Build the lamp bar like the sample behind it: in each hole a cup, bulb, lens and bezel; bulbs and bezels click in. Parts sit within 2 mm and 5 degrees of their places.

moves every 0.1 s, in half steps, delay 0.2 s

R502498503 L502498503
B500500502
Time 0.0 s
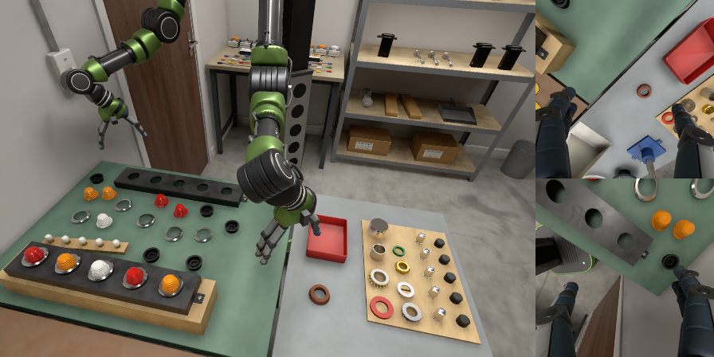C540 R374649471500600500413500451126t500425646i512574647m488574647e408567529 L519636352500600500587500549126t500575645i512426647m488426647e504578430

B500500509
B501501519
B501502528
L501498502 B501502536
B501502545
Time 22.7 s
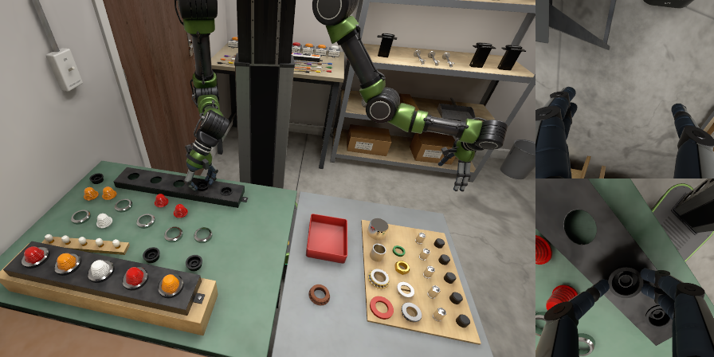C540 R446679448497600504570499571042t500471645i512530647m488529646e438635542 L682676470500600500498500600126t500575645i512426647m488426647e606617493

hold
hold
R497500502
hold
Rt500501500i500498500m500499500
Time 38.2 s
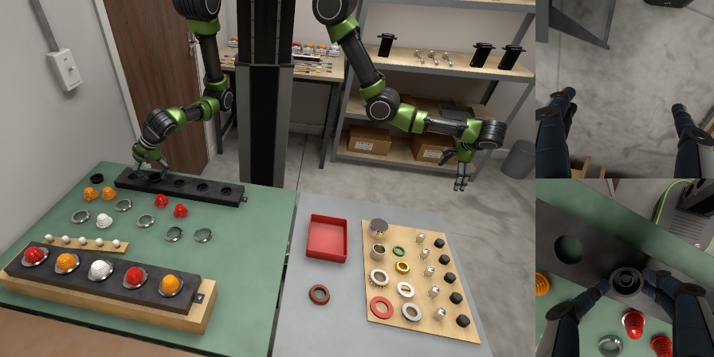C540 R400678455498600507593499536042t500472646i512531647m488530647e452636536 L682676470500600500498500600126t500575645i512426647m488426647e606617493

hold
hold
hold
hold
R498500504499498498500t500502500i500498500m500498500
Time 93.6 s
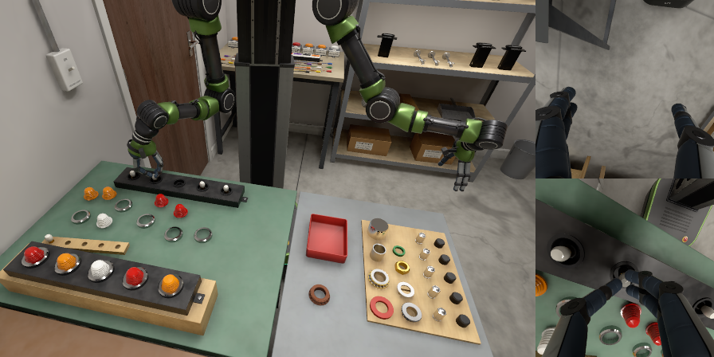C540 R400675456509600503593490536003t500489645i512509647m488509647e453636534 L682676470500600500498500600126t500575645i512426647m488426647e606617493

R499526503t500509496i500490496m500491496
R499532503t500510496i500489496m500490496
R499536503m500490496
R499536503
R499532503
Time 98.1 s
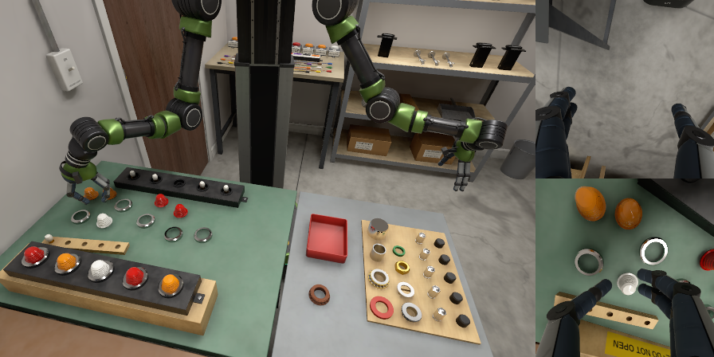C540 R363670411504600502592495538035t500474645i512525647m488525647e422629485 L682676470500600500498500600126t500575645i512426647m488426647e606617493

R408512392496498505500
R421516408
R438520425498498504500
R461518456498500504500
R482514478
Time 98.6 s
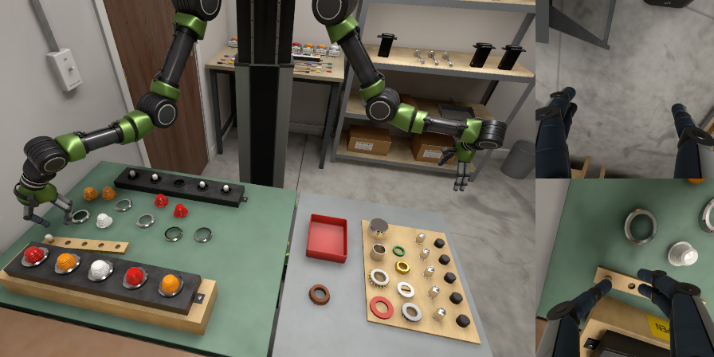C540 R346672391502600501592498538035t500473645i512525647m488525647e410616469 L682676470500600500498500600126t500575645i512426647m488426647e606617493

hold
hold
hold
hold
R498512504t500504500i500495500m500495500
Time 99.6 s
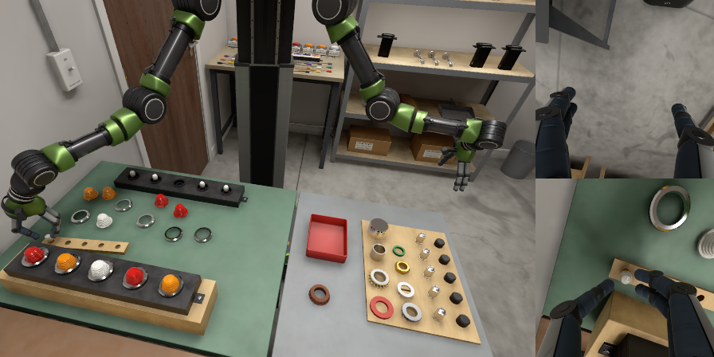C540 R341678385500600500592500538026t500477645i512521647m488521647e406610463 L682676470500600500498500600126t500575645i512426647m488426647e606617493

Rt500504500i500495500m500495500
Rt500504500i500495500m500495500
Rt500505500i500495500m500494500
R499496503t500499500i500494500m500494500
R499480503t500502499i500498499m500498499
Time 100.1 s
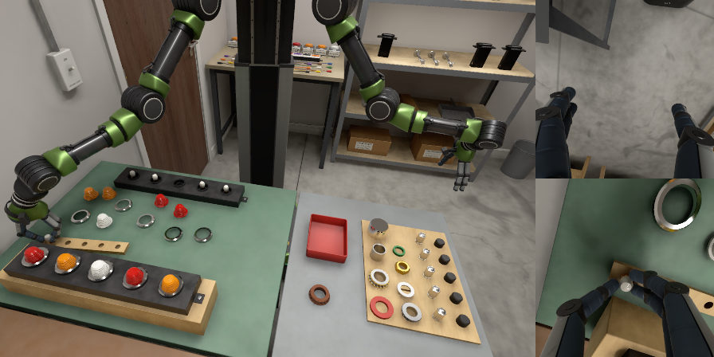C540 R341681385500600500592500538013t500484645i512514647m488514647e405609462 L682676470500600500498500600126t500575645i512426647m488426647e606617493

R503462505500498500500t500506497i500496497m500496497
R524446520t500511496i500495497m500495497
R550440544500496500500t500509497
R578448567500494500500
R597460582500494500500i500494498m500494498
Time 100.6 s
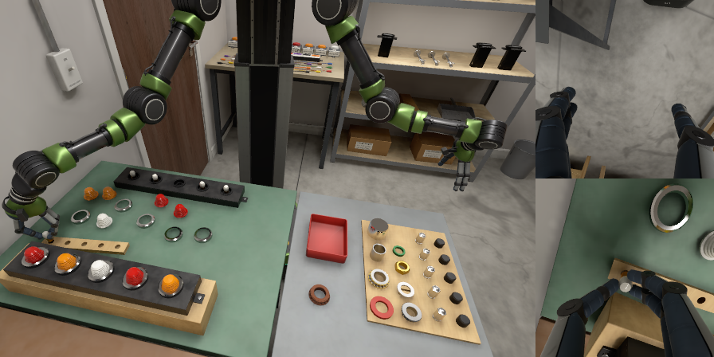C540 R342677386500600500592500539010t500485645i512512646m488512646e407611464 L682676470500600500498500600126t500575645i512426647m488426647e606617493

R606474590500494500500
R610482592502494499500
R610490592502492499500
R608494593502492499500
R611498594
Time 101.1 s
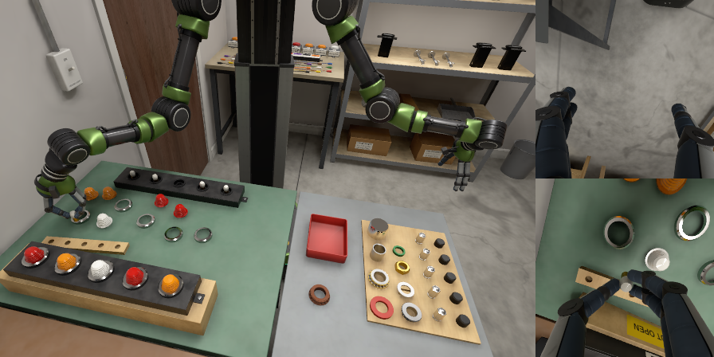C540 R362669402499600499590501543009t500486645i512512646m488512646e424629485 L682676470500600500498500600126t500575645i512426647m488426647e606617493

R609498595501494497500
R611500594501492497500
R608502593
R608504593502492499500
R607506592502494499500
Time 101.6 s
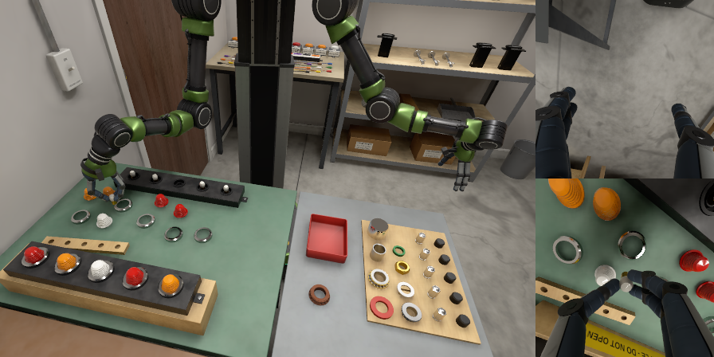C540 R385668421500600499588501547009t500486645i512512646m488512646e438637506 L682676470500600500498500600126t500575645i512426647m488426647e606617493

R607506592502494499500
R607508592502494499500
R605508593499494498500
R601510589499494498500
R586510576499494498500
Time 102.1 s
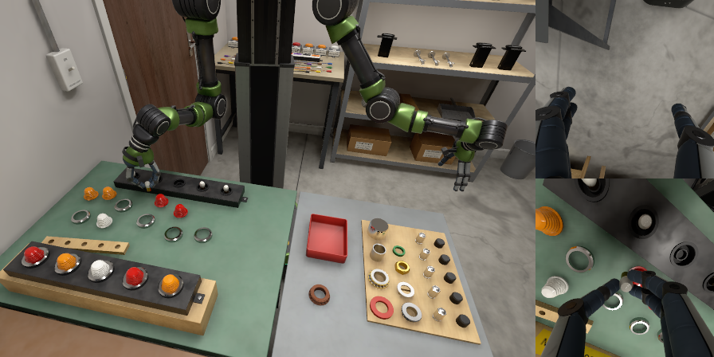C540 R407669439499600500586500551009t500486645i512512646m488512646e447637530 L682676470500600500498500600126t500575645i512426647m488426647e606617493

R568510562502494499500
R543510540
R522510521
hold
hold
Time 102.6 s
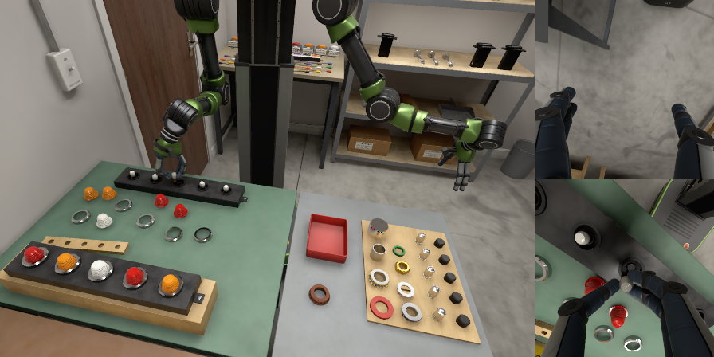C540 R422671451499600500584501554009t500486645i512512646m488512646e447634544 L682676470500600500498500600126t500575645i512426647m488426647e606617493

R498502501499500498500
hold
hold
hold
hold
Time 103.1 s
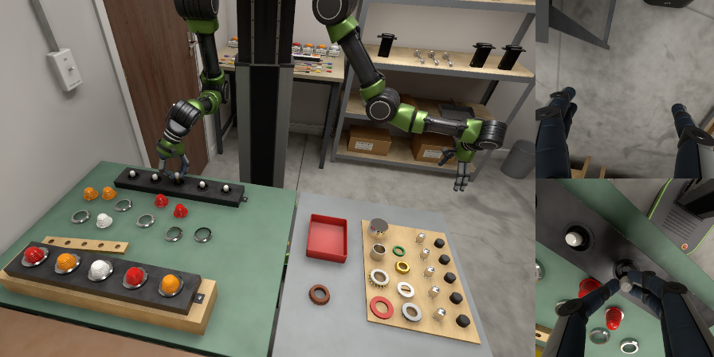C540 R423672452500600500584500555009t500486645i512512646m488512646e447634546 L682676470500600500498500600126t500575645i512426647m488426647e606617493

R498510504499500498500
R498520504500500496500
R498524504
R499524503
R499520503
R499520503
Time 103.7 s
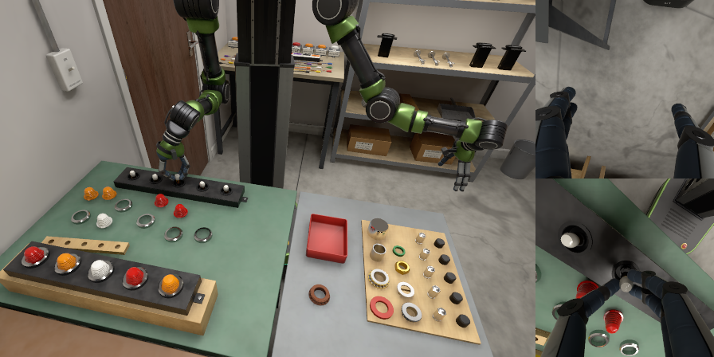C540 R423675452502600500584499554009t500486645i512512646m488512646e448633546 L682676470500600500498500600126t500575645i512426647m488426647e606617493

hold
R498508501
hold
hold
hold
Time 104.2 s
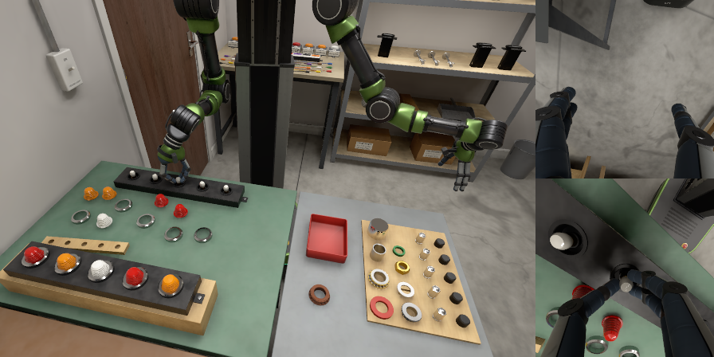C540 R423678452502600500584498555009t500486645i512512646m488512647e448633547 L682676470500600500498500600126t500575645i512426647m488426647e606617493

R497498502501500497500t500505498i500495498m500495498
R496494500504500495500t500502499i500498499m500498499
R495486499508500490500t500499500i500501500m500501500
R495480499510500489500t500498500i500502500m500502500
R495482499508500490500t500497500i500503500m500503500
Ri500503500m500503500
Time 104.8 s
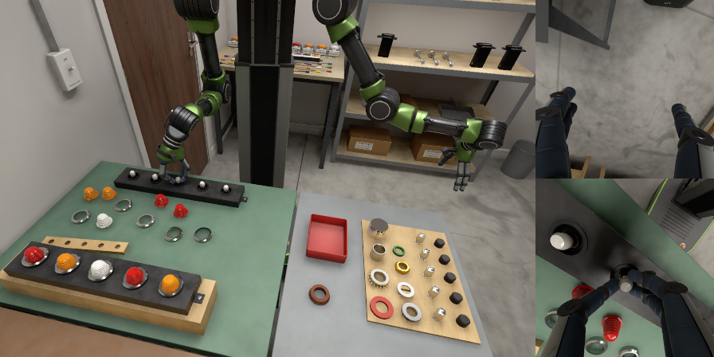C540 R423677452504600502584496554011t500485645i512513647m488513647e448634545 L682676470500600500498500600126t500575645i512426647m488426647e606617493

Ri500503500m500503500
Rm500503500
Ri500502500
hold
Rt500499500
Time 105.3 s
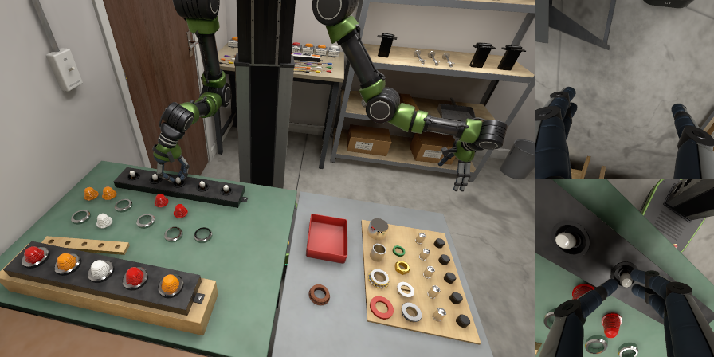C540 R422675452508600505583490554018t500482645i512517647m488517647e449635542 L682676470500600500498500600126t500575645i512426647m488426647e606617493

Rt500504501i500495500m500495500
R498500501500502500500
Rt500504500i500495500m500495500
R498500501500500500500t500506500i500495500m500495500
Rt500506500i500495500m500495500
R498500501500500500500t500505500i500495500m500495500
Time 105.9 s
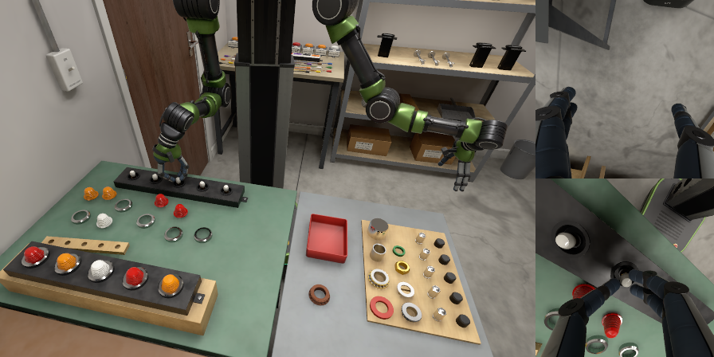C540 R422675452508600505584490554010t500486646i512513647m488513647e449635541 L682676470500600500498500600126t500575645i512426647m488426647e606617493

Rt500500499i500499500m500494500
R498500501500500500500m500493499
Rt500507497i500495498m500496498
R498502501t500512496i500492497m500495497
R498506501i500493497
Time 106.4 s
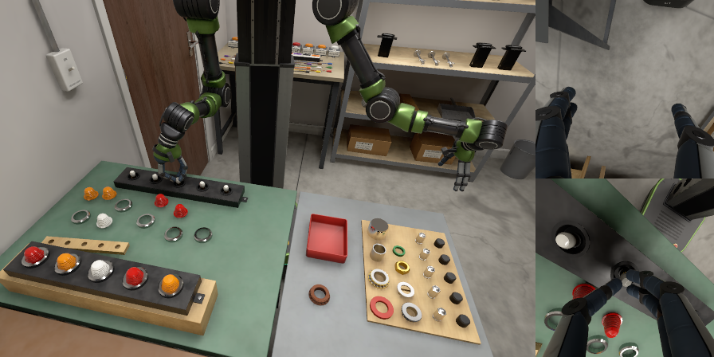C540 R422675452508600505584490554005t500487646i512510647m488509648e449635541 L682676470500600500498500600126t500575645i512426647m488426647e606617493

R499510503i500492497m500493497
R499516503i500490496m500491496
R499522503t500510496i500489495m500490495
R499528503t500511495i500488495m500489495
R498534504
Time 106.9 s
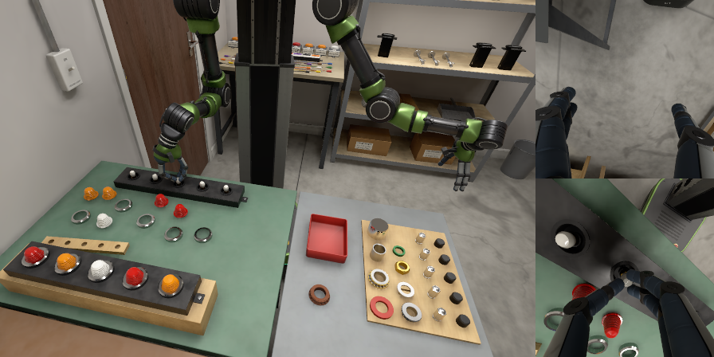C540 R422675452508600505584491554003t500491645i512511647m488510647e449635541 L682676470500600500498500600126t500575645i512426647m488426647e606617493

R500536504i500488496
Rt500511496m500489496
R500528504
R500518504
R500512504
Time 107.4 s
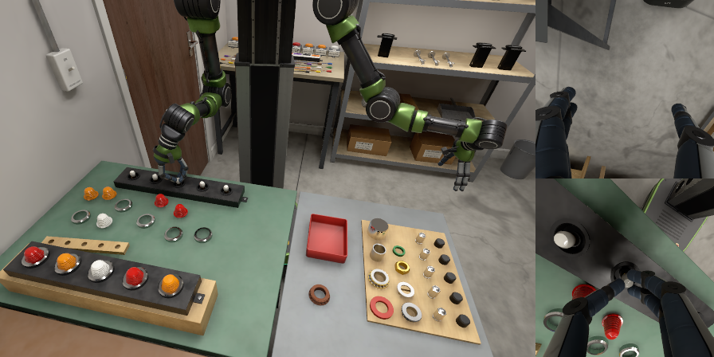C540 R422676451508600505584491554002t500492644i512512647m488511647e449635541 L682677471500600500498500600126t500575645i512426647m488426647e606617493

hold
hold
hold
hold
R500512504t500506498i500494498m500494498
Rt500501500i500501500m500501500
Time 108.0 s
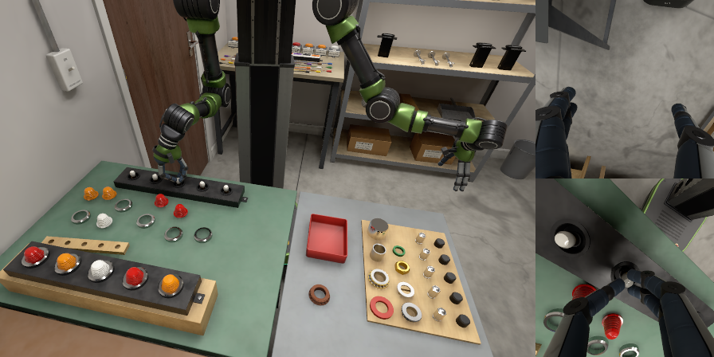C540 R422676451508600505584491554002t500492644i512512647m488511647e449635541 L682676470500600500498500600126t500575645i512426647m488426647e606617493

Rt500499500i500502500m500502500
Rt500497500i500503500m500503500
Rt500496500i500504500m500504500
Rt500492500i500507500m500508500
Rt500491501i500507500m500509500
Rt500491501i500505500
Rt500496501i500501500m500501500
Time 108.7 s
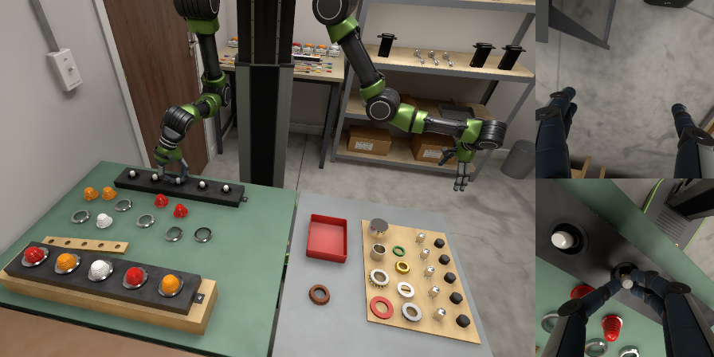C540 R422677452508600505584490554015t500485644i512517647m488516647e449635541 L682676470500600500498500600126t500575645i512426647m488426647e606617493

Rt500500501i500499500m500499500
R498496501i500498500m500498500
R498494501
R498490501
R498486501
R497486502
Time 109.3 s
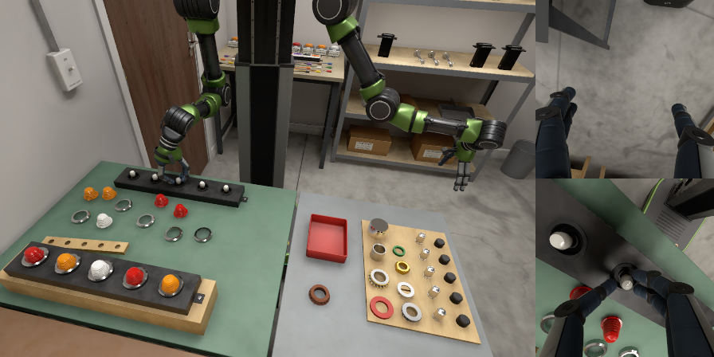C540 R423677452508600505584490554021t500481646i512519647m488518646e449635542 L682676470500600500498500600126t500575645i512426647m488426647e606617493

hold
hold
hold
hold
R498488501498508501500t500492500i500508500m500508500
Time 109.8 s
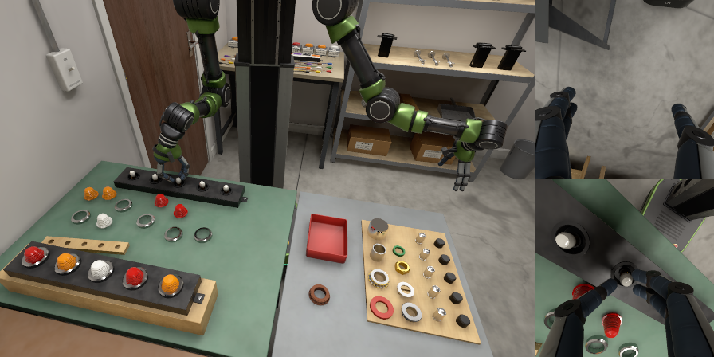C540 R422675452508600505584490554020t500481646i512518647m488518646e449635541 L682676470500600500498500600126t500575645i512426647m488426647e606617493

R497478499499516503500t500484500i500516500m500516500
R490470483498528504500
R479470466499538505500
R467480445497544507500
R457492430498548508500
R454504425498548508500
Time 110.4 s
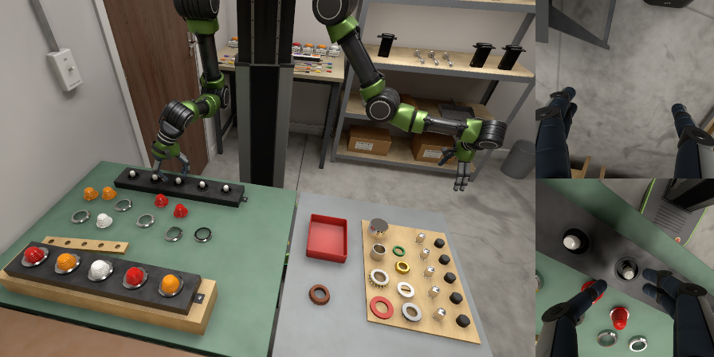C540 R421670448506600503591493540051t500465646i512533647m488533647e447636534 L682676470500600500498500600126t500575645i512426647m488426647e606617493

R456512428498548508500
R466520444498544508500
R474526462497540507500
R485524479499528505500
R492516491
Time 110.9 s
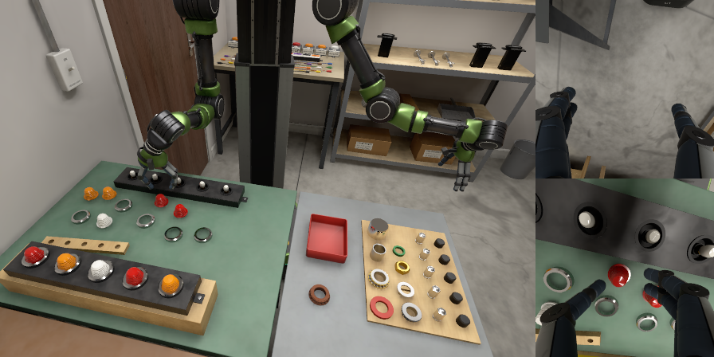C540 R413672435502600501599498512052t500465646i512534647m488534647e444638519 L682676470500600500498500600126t500575645i512426647m488426647e606617493

R496508498
R498504501
hold
hold
hold
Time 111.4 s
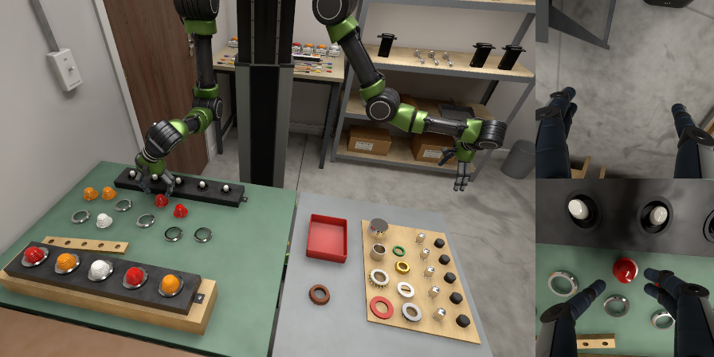C540 R411675433500600500600500499052t500465646i512534647m488534647e444638515 L682676470500600500498500600126t500575645i512426647m488426647e606617493

R497514502t500505500i500496500m500496500
R497528502i500495500m500495500
R498538504t500505500i500495500m500495500
R499538503t500506500i500495500m500495500
R499532503t500506500i500495500m500495500
R498522501t500506500i500495500m500495500
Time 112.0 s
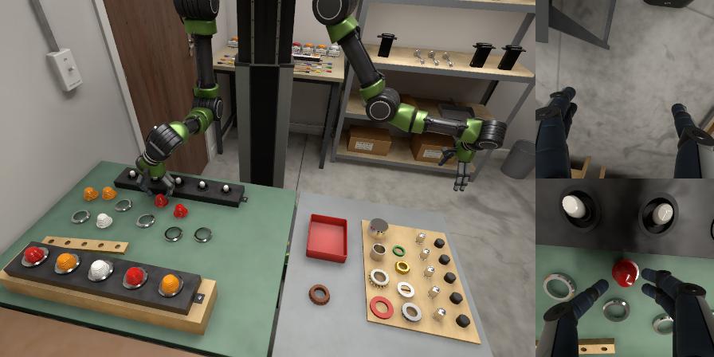C540 R411679433500600500600500499043t500470646i512530647m488529647e444638516 L682676470500600500498500600126t500575645i512426647m488426647e606617493

R498512501t500506500i500495500m500495500
Rt500506500i500495500m500495500
Rt500506500i500494500m500495500
R498498501t500501500i500499500m500499500
R498484504499498498500t500504498i500497499m500498499
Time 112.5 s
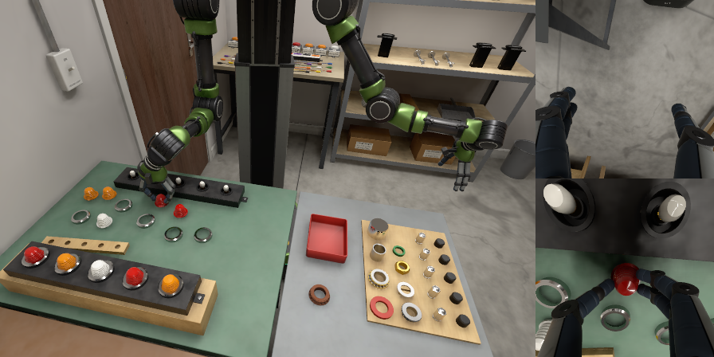C540 R411683433500600500600500499027t500478646i512523647m488523647e444638517 L682676470500600500498500600126t500575645i512426647m488426647e606617493

R492466507499494498500t500508497i500495498m500495498
R475442520500492500500t500510496i500493497m500493498
R456428536500488500500
R433428555500486500500i500492498m500493498
R418438569500486500500
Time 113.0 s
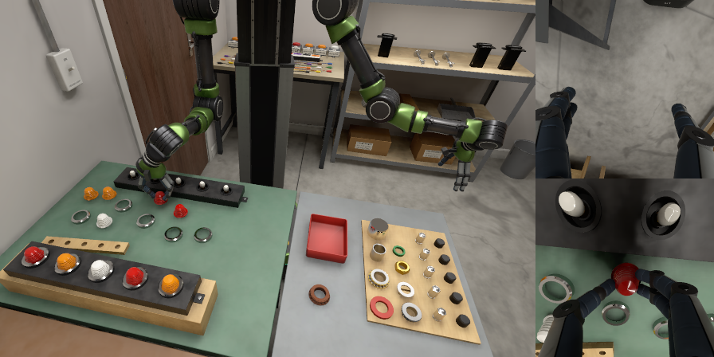C540 R410678433500600500600500502025t500480645i512523647m488522646e444638517 L682676470500600500498500600126t500575645i512426647m488426647e606617493

R405456579500486500500t500508498
R398470583500484500500
R397482584501484502500
R402490581501484502500
R414498571499486503500
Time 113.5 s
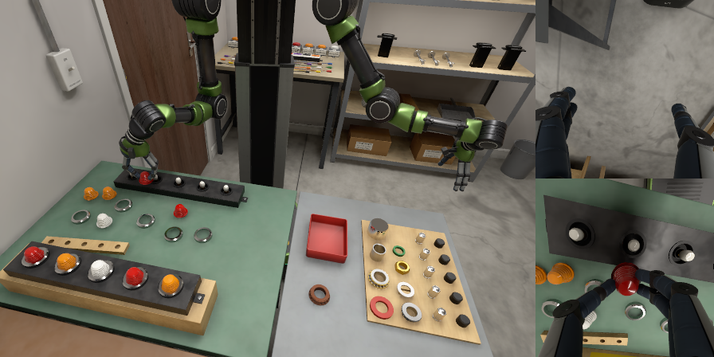C540 R393667448501600500599499513025t500480645i512522647m488522646e447637524 L682676470500600500498500600126t500575645i512426647m488426647e606617493

R432504558499488503500
R456508539
R476510519
hold
hold
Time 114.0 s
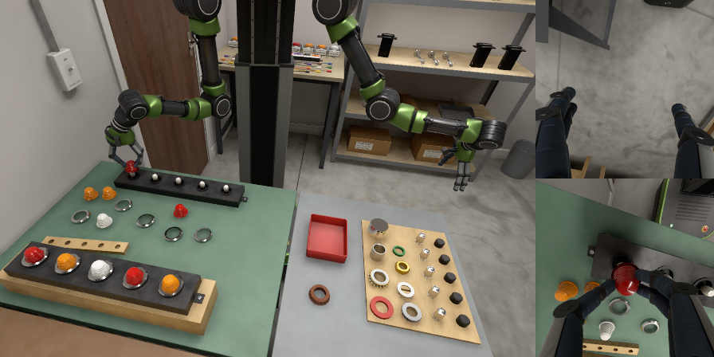C540 R378667460500600500598500521025t500480645i512522647m488522646e450637525 L682676470500600500498500600126t500575645i512426647m488426647e606617493

hold
hold
R497512502502500499500
R494524501
R494534501501500497500
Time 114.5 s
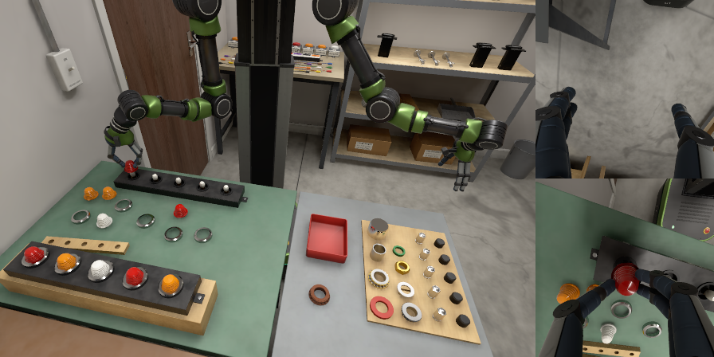C540 R378667460500600500598500521025t500480645i512522647m488522646e450637525 L682676470500600500498500600126t500575645i512426647m488426647e606617493

R494534501
R498530504
R498524504
R499520503
R498516501
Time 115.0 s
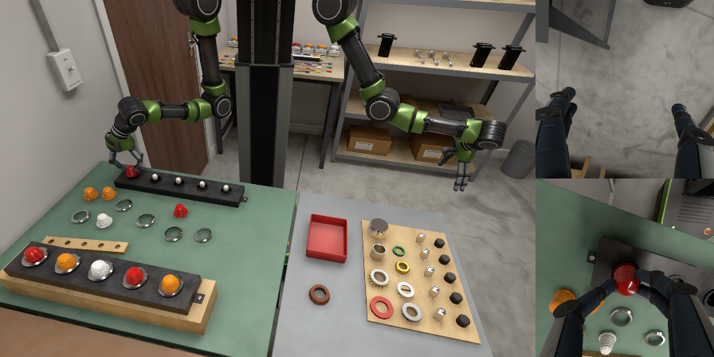C540 R377674460501600501598499521025t500480645i512522647m488522646e451637525 L682676470500600500498500600126t500575645i512426647m488426647e606617493

R498510501
R498506501
hold
hold
hold
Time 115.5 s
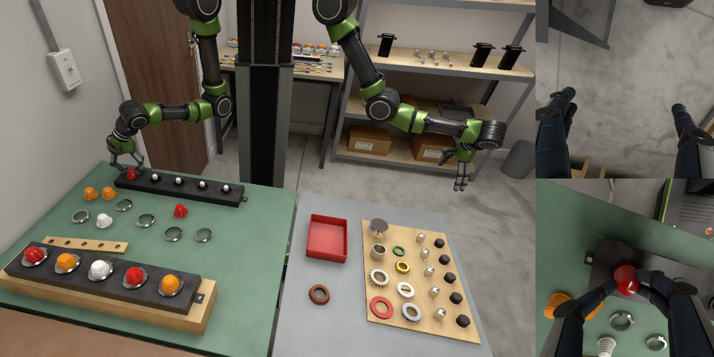C540 R377676460501600500598499521025t500480645i512522647m488522646e451637526 L682676470500600500498500600126t500575645i512426647m488426647e606617493

R498500501500498500500t500506498i500494498m500494498
Rt500502500i500498500m500498500
Rt500499500i500501500m500501500
Rt500498500i500502500m500502500
R498494504500504500500t500497500i500503500m500504500
R498486504500510500500t500496500i500504500m500505500
R498472501500520500500t500488500i500511500m500511500
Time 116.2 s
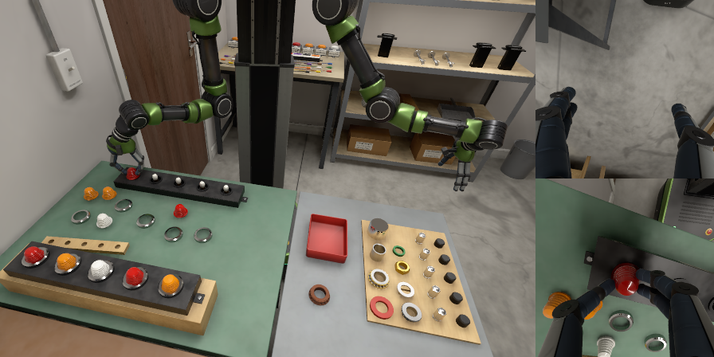C540 R377676460501600501598499522029t500478646i512524647m488524647e451637526 L682676470500600500498500600126t500575645i512426647m488426647e606617493

R496462500500528500500t500489500i500508500m500508500
R490456495500534500500
R479458489500538500500
R463468478500542500500
R450480467500544500500
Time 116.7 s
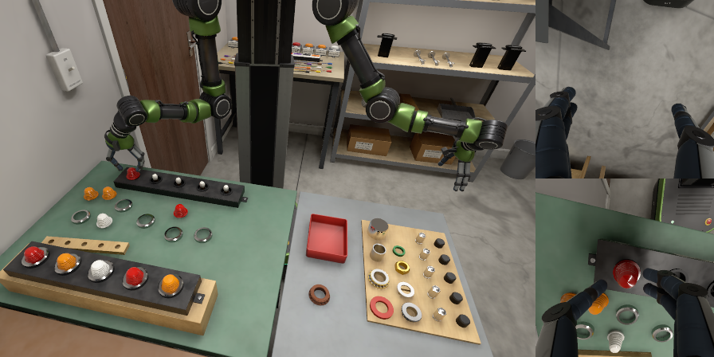C540 R377671460501600500600499509050t500466646i512533647m488533647e449637524 L682676470500600500498500600126t500575645i512426647m488426647e606617493

R441492461500546500500
R437498459500546500500
R436504460500546500500
R436506460500548500500
R436510460500548500500
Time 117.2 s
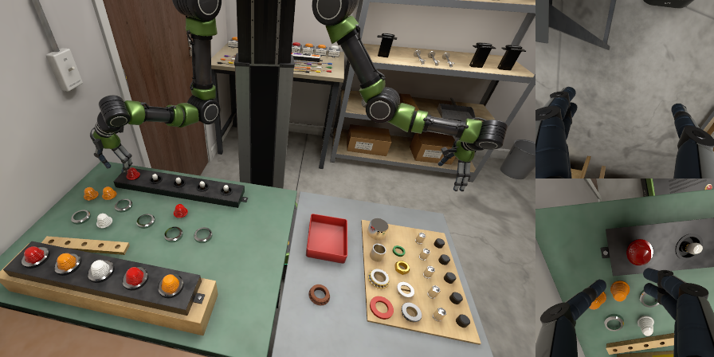C540 R367667453501600500597499475051t500465646i512534647m488534647e436637509 L682676470500600500498500600126t500575645i512426647m488426647e606617493

R437512459500546500500
R438514460501546502500
R441516461501544502500
R446520465501542502500
R455522471498540501500
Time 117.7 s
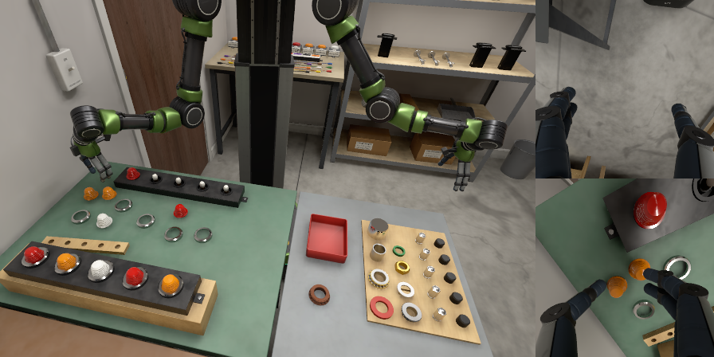C540 R354669444501600500584500445051t500465646i512534647m488534647e424633496 L682676470500600500498500600126t500575645i512426647m488426647e606617493

R466522479498538501500
R477522486498534501500
R486518492500524500500
R493514497
hold
